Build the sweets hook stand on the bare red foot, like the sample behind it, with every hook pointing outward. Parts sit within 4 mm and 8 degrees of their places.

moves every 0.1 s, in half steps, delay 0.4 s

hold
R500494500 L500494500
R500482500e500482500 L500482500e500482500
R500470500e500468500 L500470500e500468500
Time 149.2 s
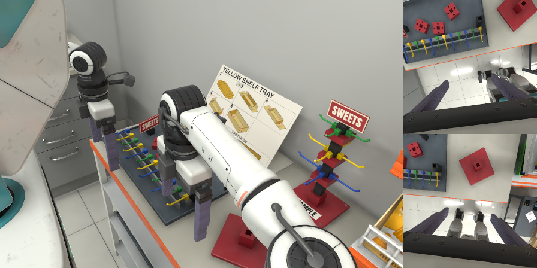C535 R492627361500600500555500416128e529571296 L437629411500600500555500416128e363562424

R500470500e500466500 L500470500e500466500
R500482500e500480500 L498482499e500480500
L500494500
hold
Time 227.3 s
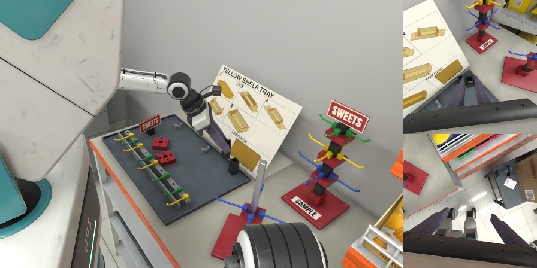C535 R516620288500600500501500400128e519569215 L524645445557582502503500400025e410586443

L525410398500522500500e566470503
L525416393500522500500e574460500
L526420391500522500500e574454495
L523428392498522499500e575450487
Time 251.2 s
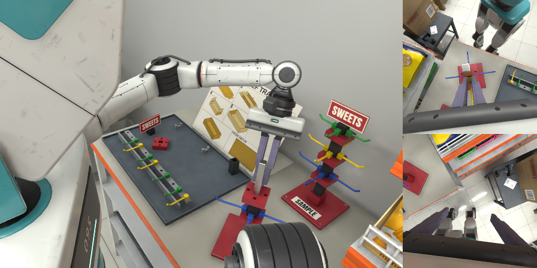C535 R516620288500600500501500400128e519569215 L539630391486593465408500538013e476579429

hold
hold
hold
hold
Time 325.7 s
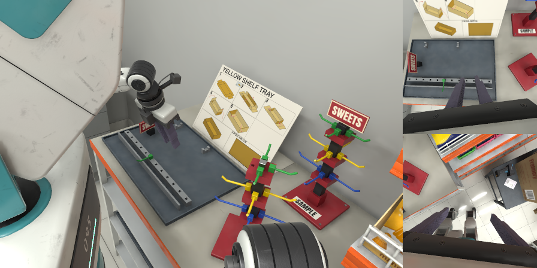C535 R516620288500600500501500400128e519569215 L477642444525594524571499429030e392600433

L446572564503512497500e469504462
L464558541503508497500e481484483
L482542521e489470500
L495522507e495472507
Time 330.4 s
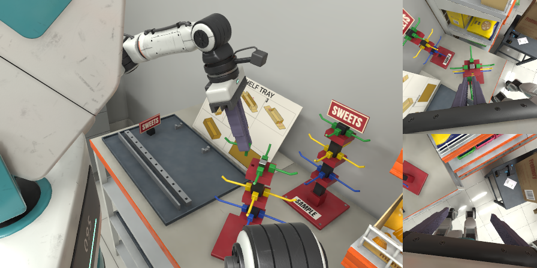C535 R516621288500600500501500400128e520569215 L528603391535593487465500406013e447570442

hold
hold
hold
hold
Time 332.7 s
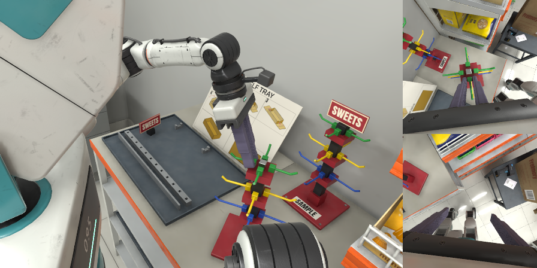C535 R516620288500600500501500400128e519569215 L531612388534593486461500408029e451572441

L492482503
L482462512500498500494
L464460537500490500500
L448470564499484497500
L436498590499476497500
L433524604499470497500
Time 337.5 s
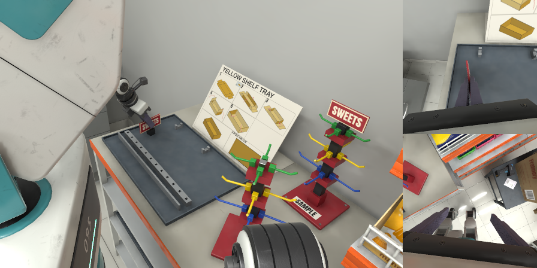C535 R516620288500600500501500400128e519569215 L450675517533587538575500434004e387602430

L548436431500520500500e476490485
L559434410500526500500e478492486
L568436399498528499500e481492488
L570440395498528499500e493490497
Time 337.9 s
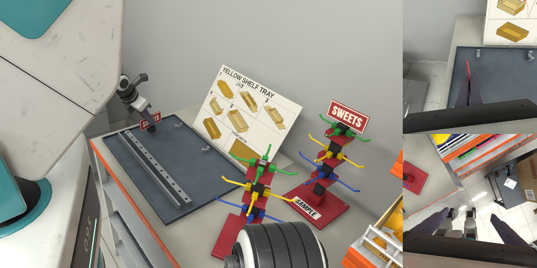C535 R516620288500600500501500400128e519569215 L452670515534587537574500433004e386601429

L573440394498528499500e499490502
L573440394498530499500e506492507
L572438396498530499500e514492513
L572438396498530499500e522494519
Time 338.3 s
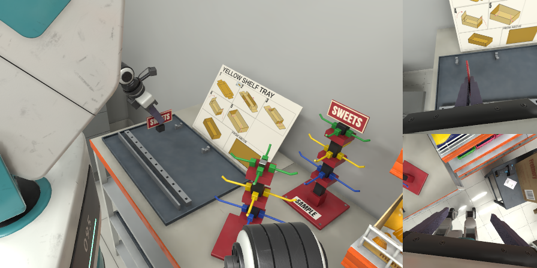C535 R516620288500600500501500400128e520569215 L463657498539586532562501422004e381599426

L571438393498530499500e531490524
L571438393498528499500e539486530
L570440395500528500500e548480534
L570440395500530500500e560480537
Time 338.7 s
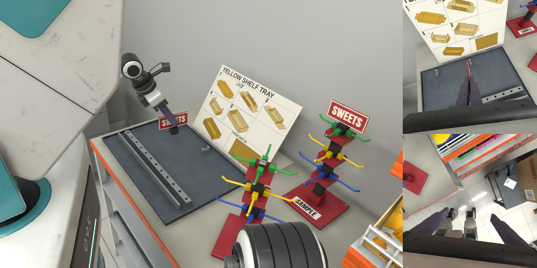C535 R516620288500600500501500400128e520569215 L481642473545587521542500409004e382597427

L570438395498530499500
L569438397498528499500
L568440394498528499500
L568440394498528499500
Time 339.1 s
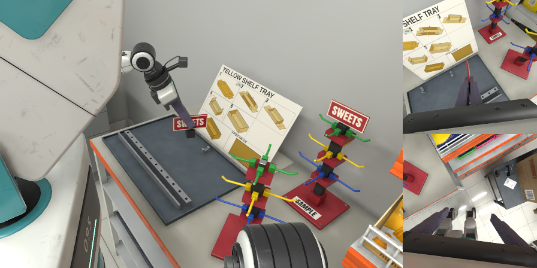C535 R516620288500600500501500400128e519569215 L494630453548587513525501403004e390594434

L567438396498528499500
L567438396500528500500
L567438396500528500500e604444502
L565440395499530497500e600444491
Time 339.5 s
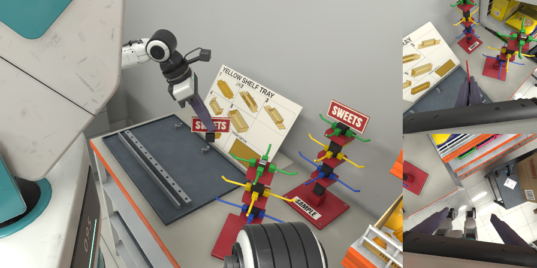C535 R516620288500600500501500400128e519569215 L511615427550587500500500400004e407587442

L564440399499528497500e598446482
L556456411498524499500
L547470429499520497500
L528496456499512497500
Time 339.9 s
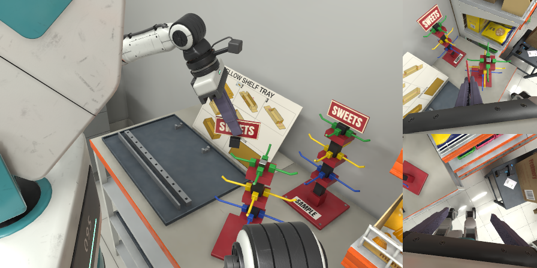C535 R516620288500600500501500400128e519569215 L526602404548587490479500402004e431576445

L511516481
L502518495500502500500
L500510500
hold
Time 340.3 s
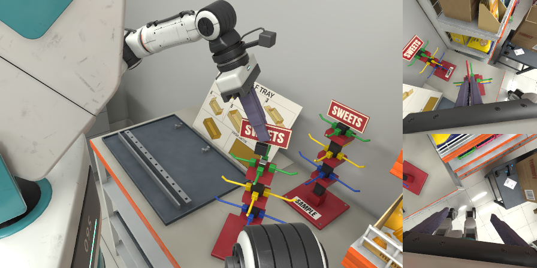C535 R516620288500600500501500400128e520569215 L536594388546587482464500407004e450566440

hold
hold
hold
hold
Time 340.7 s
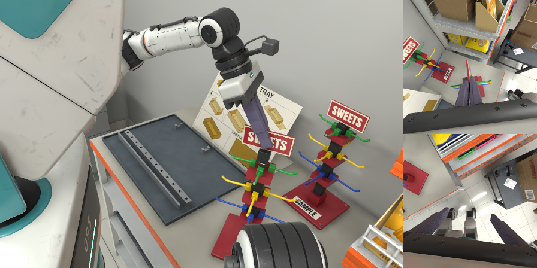C535 R516620288500600500501500400128e519569215 L538596385546587481462500408004e452567440

L502502501
L502506501499500497500
L502510501
L500510500
L500510500
L500512500
L498512499
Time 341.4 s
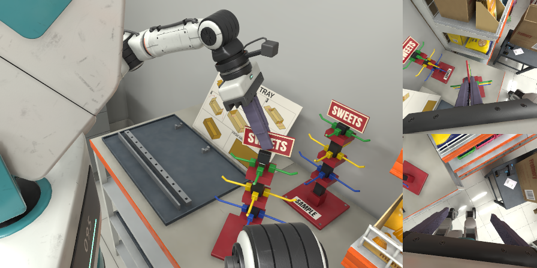C535 R516620288500600500501500400128e519569215 L538597385547586481462500408004e451567440

L498512499
L500512500500498500500
L502512501
L500510500
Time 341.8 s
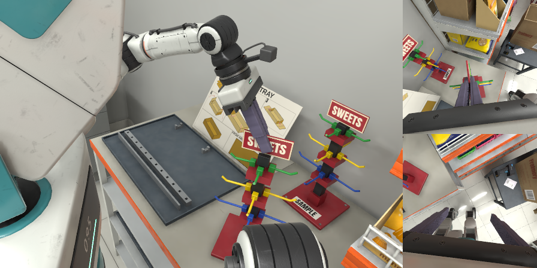C535 R516620288500600500501500400128e519569215 L538600385547586480462500408004e450568441

L500510500500500500520
hold
L500504500
hold
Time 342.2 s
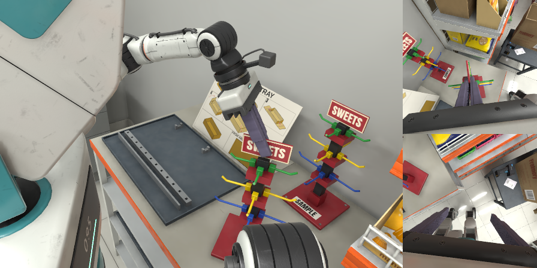C535 R516620288500600500501500400128e519569215 L538603385547586481462500407004e450569441

hold
hold
hold
hold
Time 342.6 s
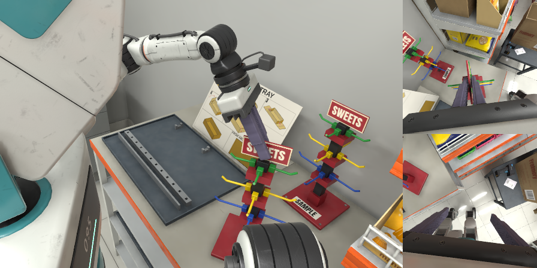C535 R516620288500600500501500400128e519569215 L538604385547586481462500407022e450570441

L489482504
L478462510500500500540
L460438522500500500540
L444424534500500500540
L424430554500500500540
L412446571500500500540
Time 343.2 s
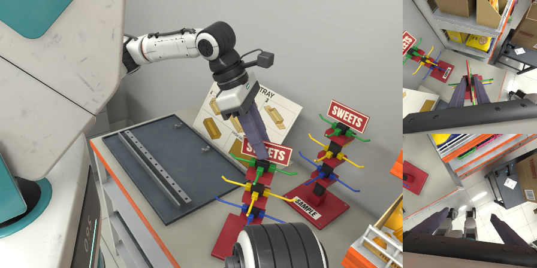C535 R516620288500600500501500400128e519569215 L537601386547586481462500407024e449570441

L412460577499502502539
L418470573
L437478555
L458484536
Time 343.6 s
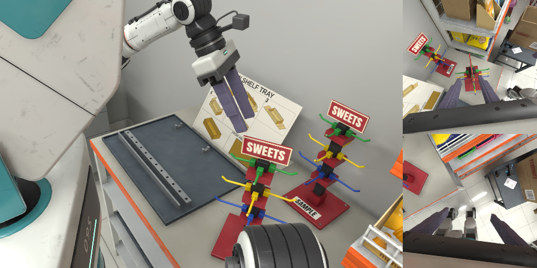C535 R516620288500600500501500400128e519569215 L523587395548586481463500407062e441569443

L481490518
L496496505502498501500
hold
L500500500
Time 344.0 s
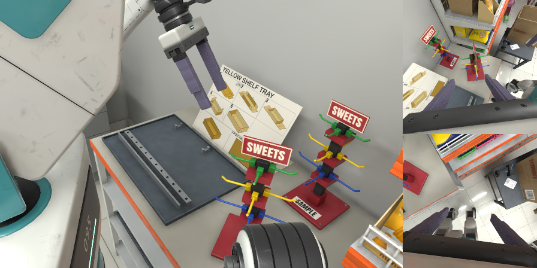C535 R516620288500600500501500400128e519569215 L507580409547586480462500408090e427575444

hold
hold
hold
hold
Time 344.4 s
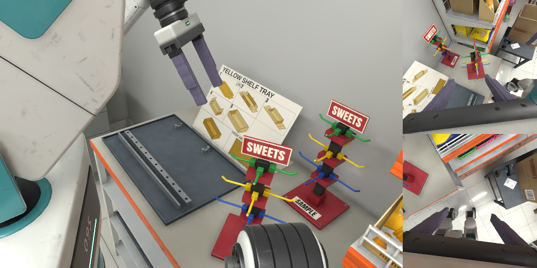C535 R516620288500600500501500400128e519569215 L506579410547586481462500407090e426575444

hold
hold
hold
hold
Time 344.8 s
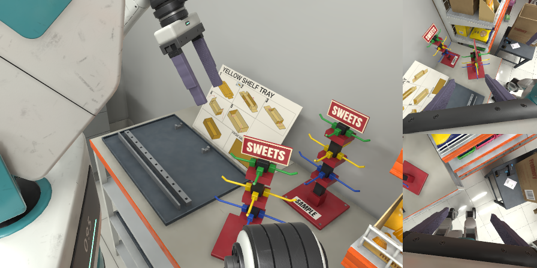C535 R516620288500600500501500400128e519569215 L506579410547586481462500407090e426575444

hold
hold
hold
hold
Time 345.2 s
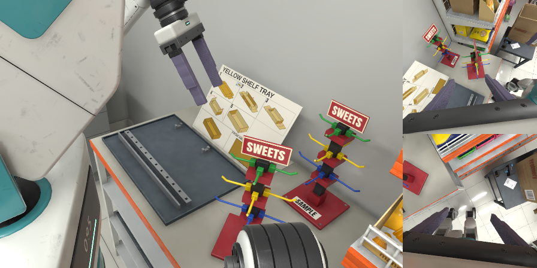C535 R516620288500600500501500400128e519569215 L506579410547586481462500407090e426575444

done
